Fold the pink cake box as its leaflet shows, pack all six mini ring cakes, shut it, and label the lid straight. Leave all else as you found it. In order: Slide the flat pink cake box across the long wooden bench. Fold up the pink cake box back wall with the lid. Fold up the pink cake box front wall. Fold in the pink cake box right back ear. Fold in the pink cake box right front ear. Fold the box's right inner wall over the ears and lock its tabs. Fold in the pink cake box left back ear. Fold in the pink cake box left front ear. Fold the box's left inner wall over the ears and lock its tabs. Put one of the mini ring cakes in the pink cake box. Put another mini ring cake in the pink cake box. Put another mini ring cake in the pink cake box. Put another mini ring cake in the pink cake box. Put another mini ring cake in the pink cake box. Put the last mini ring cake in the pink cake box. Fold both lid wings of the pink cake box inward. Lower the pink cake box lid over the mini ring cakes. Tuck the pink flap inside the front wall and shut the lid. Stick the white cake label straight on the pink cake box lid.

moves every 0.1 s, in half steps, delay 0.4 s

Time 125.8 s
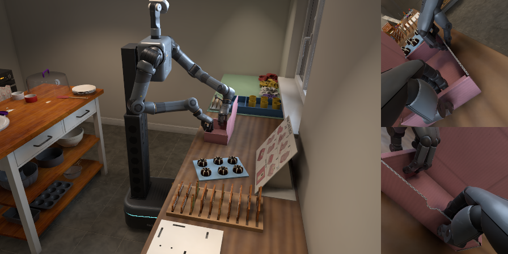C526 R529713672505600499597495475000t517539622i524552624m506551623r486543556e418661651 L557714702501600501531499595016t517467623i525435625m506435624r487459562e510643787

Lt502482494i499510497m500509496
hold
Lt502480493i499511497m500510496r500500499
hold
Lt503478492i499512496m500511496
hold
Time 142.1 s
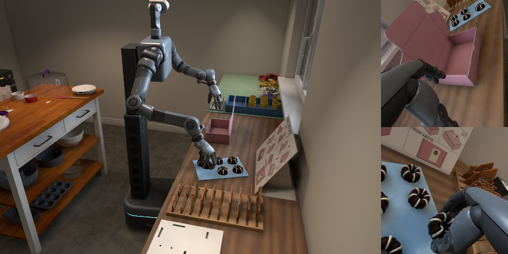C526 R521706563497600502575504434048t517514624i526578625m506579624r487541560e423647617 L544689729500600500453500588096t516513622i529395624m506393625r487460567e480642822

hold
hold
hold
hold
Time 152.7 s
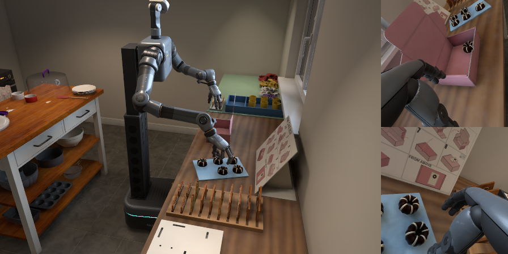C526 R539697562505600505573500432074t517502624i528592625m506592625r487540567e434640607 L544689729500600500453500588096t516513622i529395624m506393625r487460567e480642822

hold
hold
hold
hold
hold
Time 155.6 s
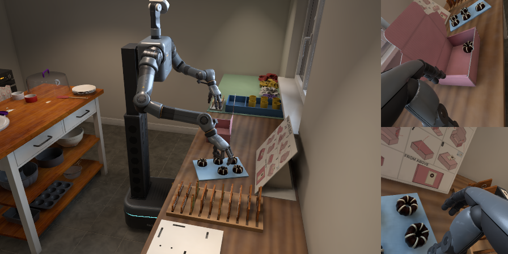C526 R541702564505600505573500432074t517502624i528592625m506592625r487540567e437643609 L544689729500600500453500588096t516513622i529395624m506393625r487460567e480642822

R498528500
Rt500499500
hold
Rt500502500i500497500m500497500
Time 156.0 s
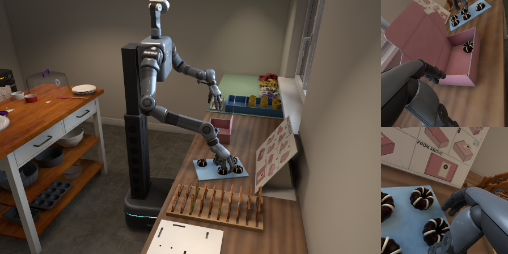C526 R543716566505600505573500432069t517504624i527590625m506590625r487540567e442647613 L544689729500600500452500588096t516513622i529395624m506393625r487460567e480642822

Rt500504500i500495500m500495500
Rm500495500
R500500500t500504500i500495500m500495500
Rt500504500i500495500m500495500
Ri500495500m500495500
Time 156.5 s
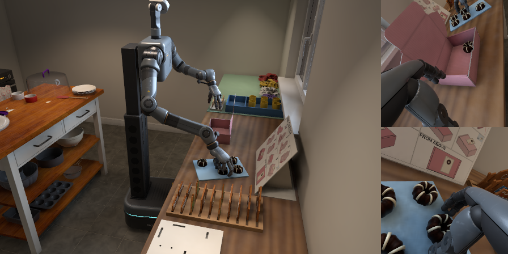C526 R543718566505600505573500432067t517504624i527588625m506589625r487540567e442648614 L544689729500600500453500588096t516513622i529395624m506393625r487460567e480642822

Rt500504500i500495500m500495500
Rt500504500i500495500m500495500
Rt500499500i500499500m500495500
Ri500501500m500495500
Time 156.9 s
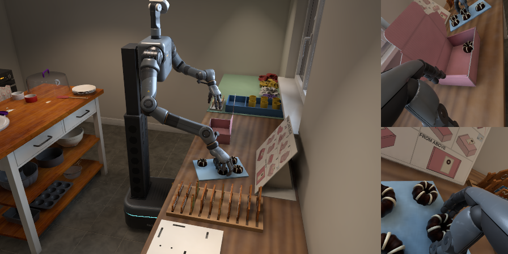C526 R543718566505600505573500432056t517509624i527582625m506582625r487540567e442648614 L544689729500600500453500588096t516513622i529395624m506393625r487460567e480642822

Rt500501500i500499500m500499500
Rt500507500i500497500m500499500r500500498
Rt500508500m500500499r500500497
Ri500497500m500498499
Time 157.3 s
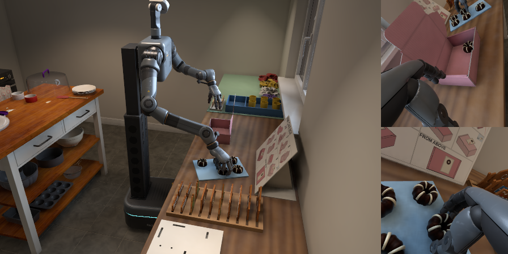C526 R543718566505600505573500432052t517510624i526579625m506577625r487540567e442648614 L544689729500600500453500588096t516513622i529395624m506393625r487460567e480642822

R500496500i500496500m500497499r500500497
R500476500r500500497
R500454500
R500444500
R500448500t501506499r500501498
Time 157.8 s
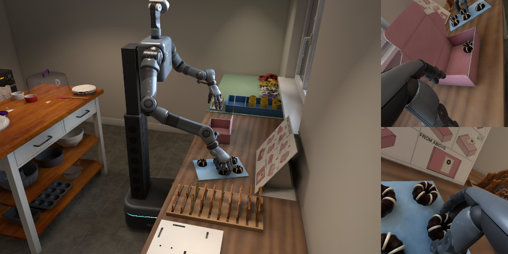C526 R543718566505600505573500432050t516512624i526578625m506577625r487540564e442648614 L544689729500600500453500588096t516513622i529395624m506393625r487460567e480642822

R500468500502500500500
hold
R500498500
hold
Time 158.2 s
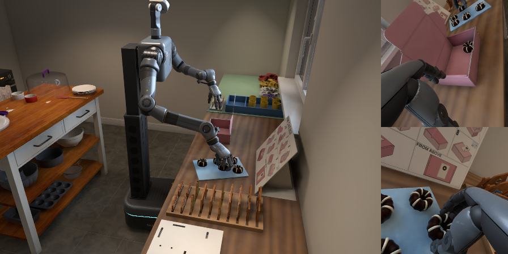C526 R543708566505600504573499432049t516512624i526577625m506576624r487540561e439645611 L544689729500600500453500588096t516513622i529395624m506393625r487460567e480642822

hold
hold
R500500500
hold
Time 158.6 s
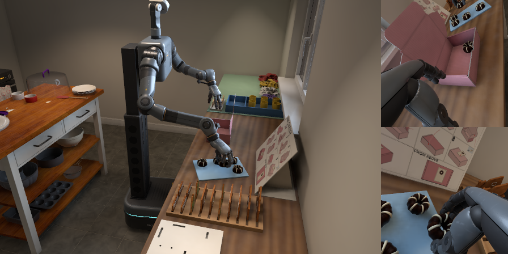C526 R543706566505600505573500432048t517513623i526577625m506576624r487541560e439645611 L544689729500600500453500588096t516513622i529395624m506393625r487460567e480642822

Rt500506500i500495499m500496499
hold
hold
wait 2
R500494500
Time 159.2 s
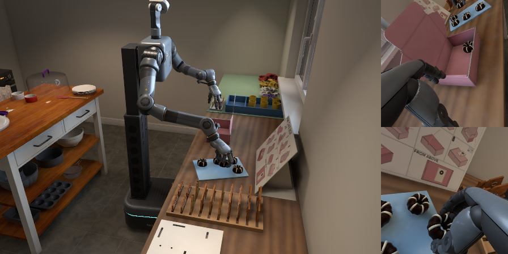C526 R543706566505600505573500432047t517513623i526577625m506575624r487541560e439645611 L544689729500600500453500588096t516513622i529395624m506393625r487460567e480642822

R495470503500492500500
R490448506500482500500
R483458511500472500500e465462472
R481478512500466500500e467460472
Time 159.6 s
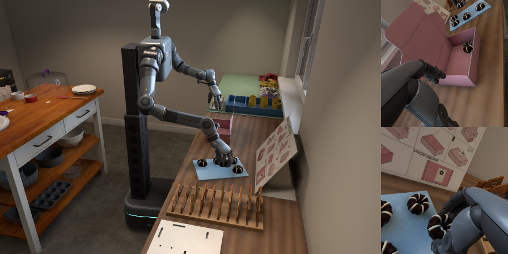C526 R543705566505600505573500432046t516513623i526576624m506575624r487541560e439645611 L544689729500600500453500588096t516513622i529395624m506393625r487460567e480642822

R481494514500464500500
R482498517500464500500
R482500525502464500500
R484498535502464500500
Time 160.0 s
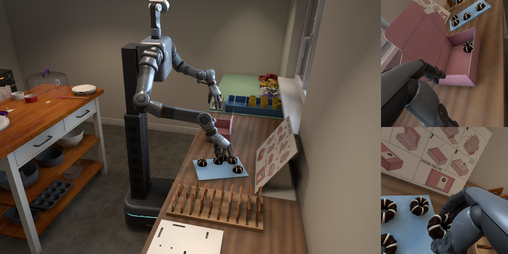C526 R540697568504600506585500447045t516513624i526576624m506574624r487541560e432637605 L544689729500600500453500588096t516513622i529395624m506393625r487460567e480642822

R488498555500464500500
R490500576500466500500
R495500591502468500500
R501498600502472502500
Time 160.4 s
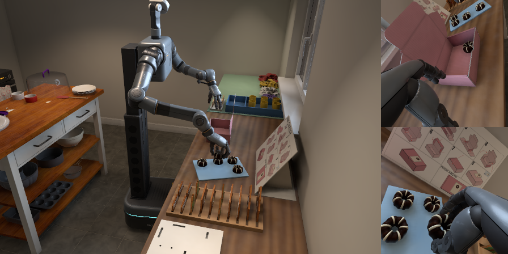C526 R536697574502600507596500472045t516513624i526576624m506574624r487541560e427630601 L544689729500600500453500588096t516513622i529395624m506393625r487460567e480642822

R504498605500474502500
R506500606500476500500
R504498603502476500500
R504498605502476500500
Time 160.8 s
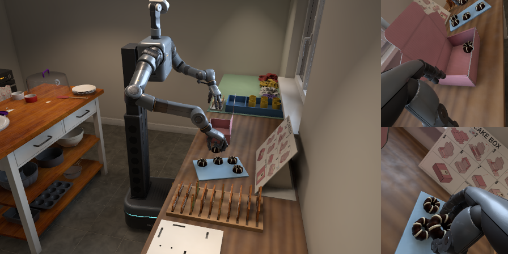C526 R534697593500600507600500496045t516513624i526576624m506574624r487541560e424628601 L544689729500600500453500588096t516513622i529395624m506393625r487460567e480642822

R504498605500474500500
R506498604500474500500
R508500604502474500500
R510500605502472500500
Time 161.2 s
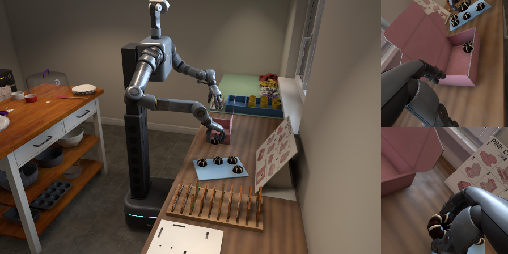C526 R535697616499600507599500515045t516513624i526576624m506574624r487541560e424630602 L544689729500600500452500588096t516513622i529395624m506393625r487460567e480642822

R514500603500472500500
R519500602500472500500
R521500603502470500500
R521502603502470500500t502505500m500498501
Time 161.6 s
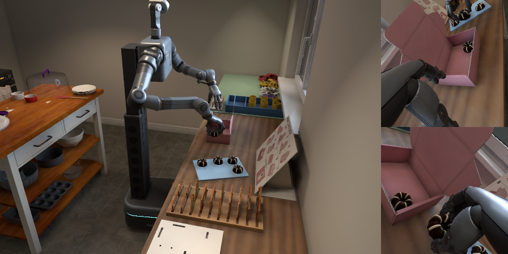C526 R536696639497600506594500535045t516513624i526576624m506574624r487541560e430635604 L544689729500600500452500588096t516513622i529395624m506393625r487460567e480642822

R521510601500474500500
R520524594500480500500
R515550573
R510570549502496498500
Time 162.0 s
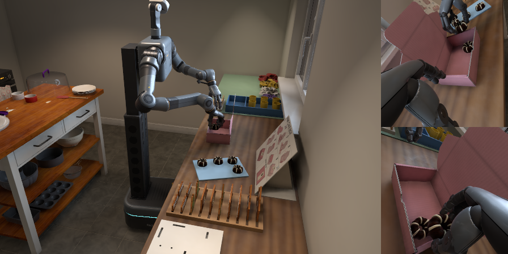C526 R540697662496600506584500555045t516513624i526576624m506574624r487541560e442641607 L544689729500600500452500588096t516513622i529395624m506393625r487460567e480642822

R503574523
R499566506
R498552498t499505500m500498499
R500538498
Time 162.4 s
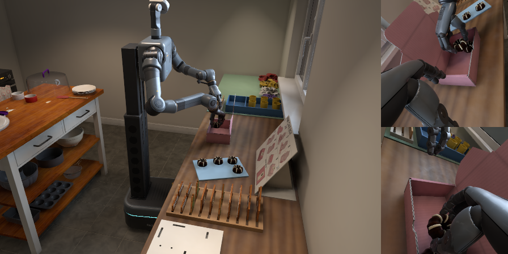C526 R543707679495600505578500563045t518514624i526576624m506574625r487541560e451649615 L544689729500600500452500588096t516513622i529395624m506393625r487460567e480642822

R500520500
hold
hold
hold
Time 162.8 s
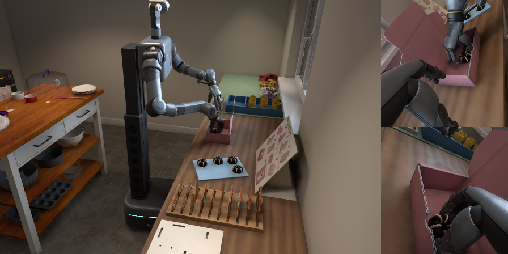C526 R544719679496600506578500563045t517513624i526575624m506574625r487541560e451652619 L544689729500600500453500588096t516513622i529395624m506393625r487460567e480642822

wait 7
Ri500498500
Rt500502500i500499500m500499500
Rt500499500i500501500m500501500
hold
Rt500498500i500502500m500502500
Rt500498500i500502500m500503500
Rt500496500i500504500m500504500
Rt500496500i501506500m500508500r500499503
Rt501498500r500499505
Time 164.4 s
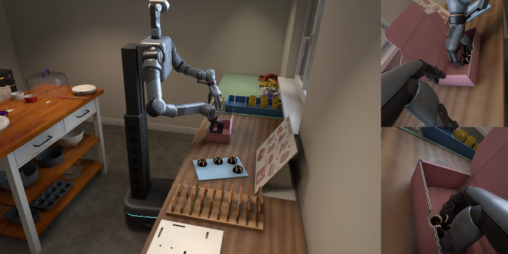C526 R544719679496600506578500563049t516511624i526577624m506576625r487541560e451652619 L544689729500600500453500588096t516513622i529395624m506393625r487460567e480642822

Rt501501500r500499505
Rr500500504
hold
R498498500r500500502
R498474500
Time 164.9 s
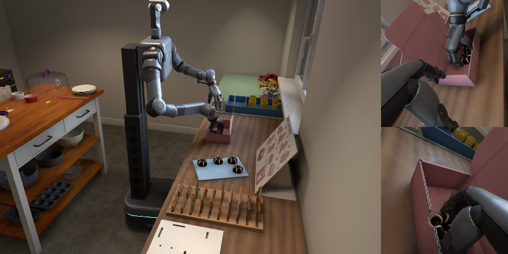C526 R544719679496600506578500563058t517508624i527583624m506583625r487540564e451652619 L544689729500600500453500588096t516513622i529395624m506393625r487460567e480642822

R500442500
R500418500
R500408498t500499500i500502501m500501500
R496424472t500493500i501507501m500507500
R489448438t500492500i501508500m500508500
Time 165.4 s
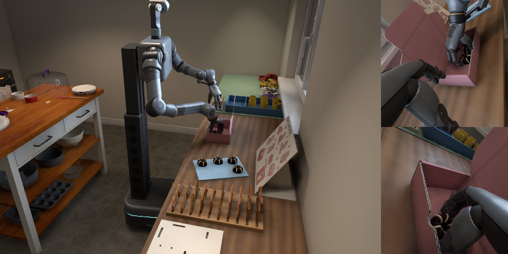C526 R543715679496600506578499563057t517510624i527583624m506584625r487540567e451651617 L544689729500600500453500588096t516513622i529395624m506393625r487460567e480642822

R482472414
R478490403e460452459
R477498397e459450462
R479498399e464448466
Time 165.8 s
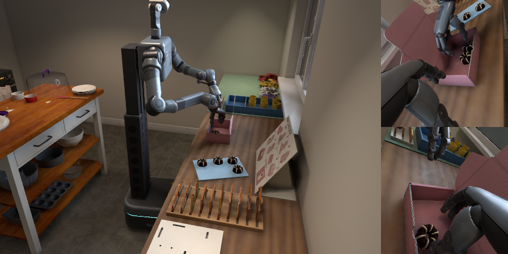C526 R543698675496600505578499563064t517507624i527587625m506587625r487540567e449644610 L544689729500600500452500588096t516513622i529395624m506393625r487460567e480642822

R483498398
R485500399
R487500399
R492500398
